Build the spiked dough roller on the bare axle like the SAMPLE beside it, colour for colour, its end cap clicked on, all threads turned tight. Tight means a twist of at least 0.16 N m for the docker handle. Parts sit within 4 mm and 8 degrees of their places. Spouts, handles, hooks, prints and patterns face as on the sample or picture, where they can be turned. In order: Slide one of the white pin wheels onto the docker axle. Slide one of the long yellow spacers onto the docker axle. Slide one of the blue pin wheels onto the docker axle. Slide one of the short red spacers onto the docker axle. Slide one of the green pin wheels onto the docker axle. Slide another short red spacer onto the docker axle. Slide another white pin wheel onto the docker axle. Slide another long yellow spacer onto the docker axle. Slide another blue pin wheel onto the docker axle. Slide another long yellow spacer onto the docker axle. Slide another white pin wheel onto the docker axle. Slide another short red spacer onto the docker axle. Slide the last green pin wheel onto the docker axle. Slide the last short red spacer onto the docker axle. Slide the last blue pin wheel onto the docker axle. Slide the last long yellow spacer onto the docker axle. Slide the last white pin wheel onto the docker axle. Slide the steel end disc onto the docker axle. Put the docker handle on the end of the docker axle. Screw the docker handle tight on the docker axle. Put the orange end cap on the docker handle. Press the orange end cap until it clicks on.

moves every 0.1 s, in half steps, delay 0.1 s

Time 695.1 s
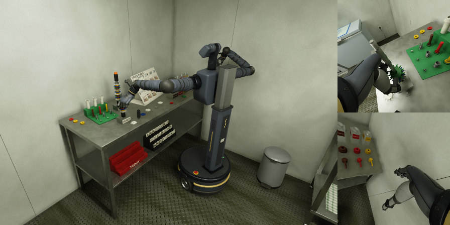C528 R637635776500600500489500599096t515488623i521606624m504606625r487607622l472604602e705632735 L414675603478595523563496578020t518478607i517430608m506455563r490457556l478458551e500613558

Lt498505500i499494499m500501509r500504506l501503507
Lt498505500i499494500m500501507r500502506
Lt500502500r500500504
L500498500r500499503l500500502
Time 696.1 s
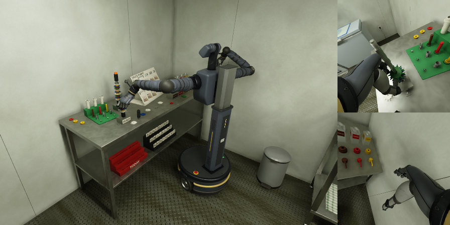C528 R637635775500600500489500599096t515488623i521606624m504606625r487607622l472604602e705632735 L414675603478595523563496578028t516483607i516424607m506457574r490460566l479461560e500613558

L523470483
L541474469t500501500e547490477
L545476468
L535470482
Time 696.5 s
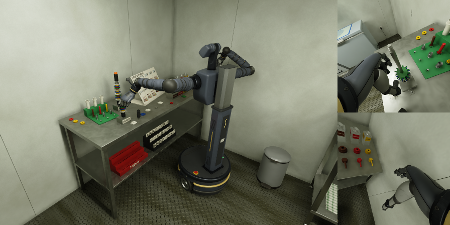C528 R637635776500600500489500599096t515488623i521606624m504606625r487607622l472604602e705631735 L419669598478595523563496578030t516484607i516422607m506457574r490460566l479461560e507611555

L522448495501500502500
L510420501502500507500
L502400500502500507500
L495392497502500509500
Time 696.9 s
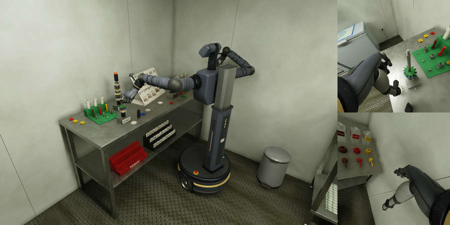C528 R637635776500600500489500599096t515488623i521606624m504606625r487607622l472604602e705631735 L424657596475594524563497578030t516484607i516422607m506457574r490460566l479461560e514609552

L488394497504500509500
L486394497504500509500
L490406499502500507500
L497426503501500504500
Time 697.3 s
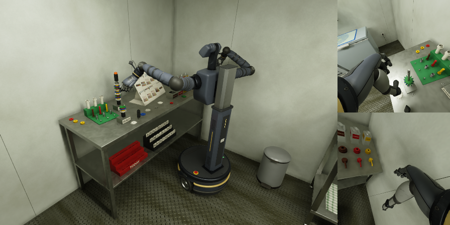C528 R637635775500600500489500599096t515488623i521606624m504606625r487607622l472604602e705631735 L422633596469592526563499578030t516484607i516422607m506457574r490460566l479461560e515606553

L501452504501500502500
hold
hold
hold
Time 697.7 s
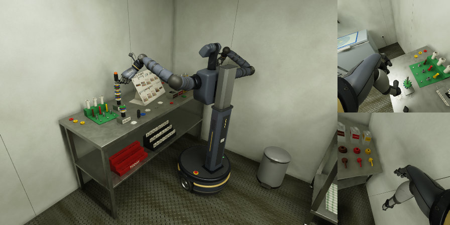C528 R637635776500600500489500599096t515488623i521606624m504606625r487607622l472604602e705631735 L422622596467591527563500578030t516484607i516422607m506457574r490460566l479461560e513604554

L500500500
R502500500 L500498502 B500500499
B500500494
B500500485
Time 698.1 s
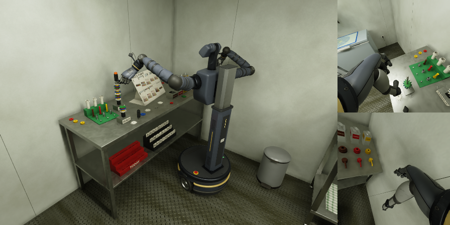C528 R637635775500600500489500599096t515488623i521606624m504606625r487607622l472604602e705631735 L422622596467591527563500578030t516484607i516422607m506457574r490460566l479461560e513604554

B500500476
L500500502 B500500468
R502500500 B500500461
R502500499 L501500502 B500500455
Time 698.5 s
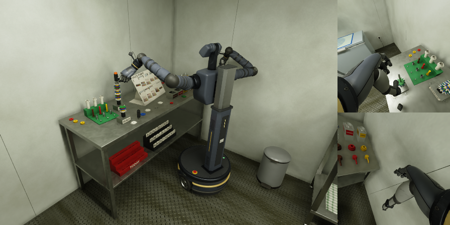C528 R645635773500600500496500600096t515488623i521606624m504606625r487607622l472604602e711631728 L419622608469591529568500573030t516484607i516422607m506457574r490460566l479461560e507604560

L501500502 B500500449
B500500443
L500500502 B500500437
B500500432
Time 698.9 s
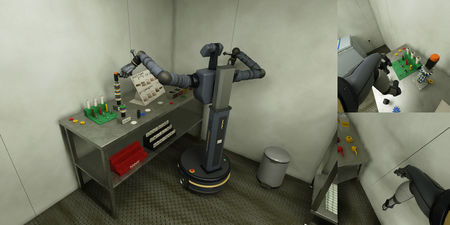C528 R665635764500600500512500599096t515488623i521606624m504606625r487607622l472604602e722632709 L415622637474591533578500562030t516484607i516422607m506457574r490460566l479461560e495604576

R502500500 B500500428
B500500425
B500500423
B500500420
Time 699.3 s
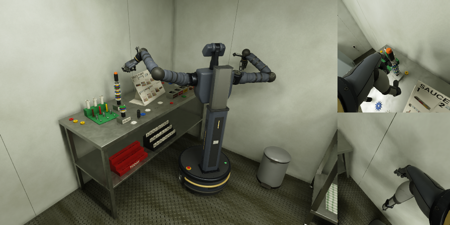C528 R689635746500600500533500594096t515488623i521606624m504606625r487607622l472604602e733632680 L418622678482591538590500543030t516484607i516422607m506457574r490460566l479461560e482604600

B500500419
B500500419
B500500420
B500500420
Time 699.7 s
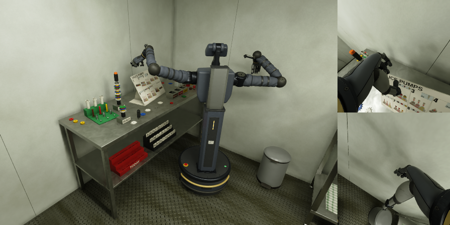C528 R712635721500600500555500583096t515488623i521606624m504606625r487607622l472604602e738632646 L432622722492591541598500520030t516484607i516422607m506457574r490460566l479461560e474604631

L500500500 B500500422
B500500425
B500500429
B500500433
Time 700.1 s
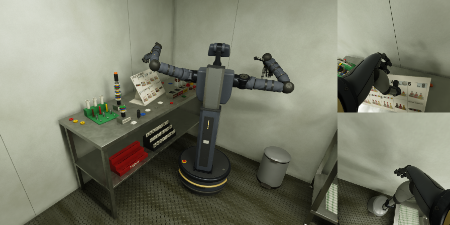C528 R726635691500600500574500568096t515488623i521606624m504606625r487607622l472604602e734632613 L455622759502591542600500496030t516484607i516422607m506457574r490460566l479461560e474604661

B500500438
B500500444
B500500450
L498500500 B500500456
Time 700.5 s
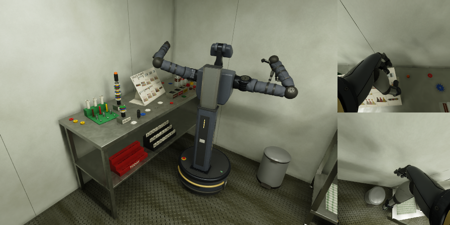C528 R733635666500600500585500552096t515488623i521606624m504606625r487607622l472604602e725632587 L480622785510591541597500476030t516484607i516422607m506457574r490460566l479461560e480604685

R500500502 B500500463
L499500498 B500500471
B500500479
L498500500 B500500486
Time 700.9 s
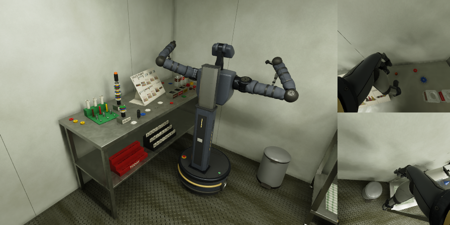C528 R734635650500600500591500541096t515488623i521606624m504606625r487607622l472604602e717632573 L497622798515591539594500465030t516484607i516422607m506457574r490460566l479461560e485604698

R500500502 L496500499 B500500493
B507500498
B520500500
R503502505 L505500505 B535500499
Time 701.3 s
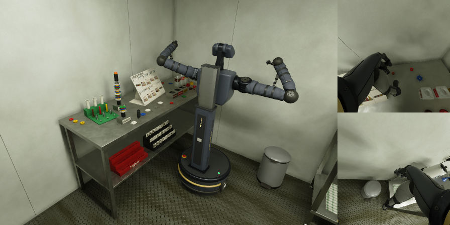C528 R735635647500600500592500539096t515488623i521606624m504606625r487607622l472604602e716631571 L501622801516591539593500462030t516484607i516422607m506457574r490460566l479461560e487604702

B547500498
B553500497
B552500497
B545500498
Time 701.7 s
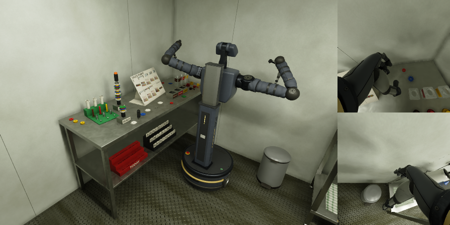C528 R747635662500600500592500538096t515488623i521606624m504606625r487607622l472604602e727631585 L514622817516591539592500462030t516484607i516422607m506457574r490460566l479461560e499604718

B534500498
B518500499
hold
hold
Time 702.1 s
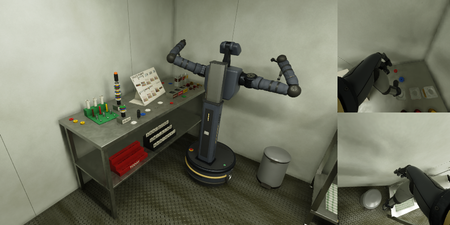C528 R756636674500600499593501538096t515488623i521606624m504606625r487607622l472604602e736631597 L525622831516591538592500461030t516484607i516422607m506457574r490460566l479461560e509604731

hold
hold
hold
hold
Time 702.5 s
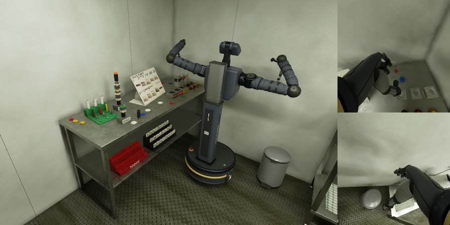C528 R755635673500600500593500538096t515488623i521606624m504606625r487607622l472604602e736631596 L523622829517591539592500462030t516484607i516422607m506457574r490460566l479461560e509604730

hold
hold
hold
hold
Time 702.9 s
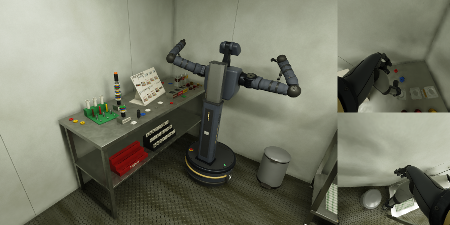C528 R755635673500600500592500538096t515488623i521606624m504606625r487607622l472604602e736631596 L523622829517591539592500462030t516484607i516422607m506457574r490460566l479461560e509604730

L486524507500488500500
L469548515500474500500
L457570524500462500500
L448584528500456500500
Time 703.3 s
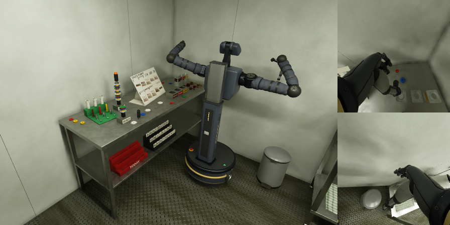C528 R756635673500600500592500538096t515488623i521606624m504606625r487607622l472604602e736631596 L520627831513591540596500471030t516484607i516422607m506457574r490460566l479461560e509604731

L445588531500452500500
L447586532500452502500
L447586532500452502500
L448588532500452500500
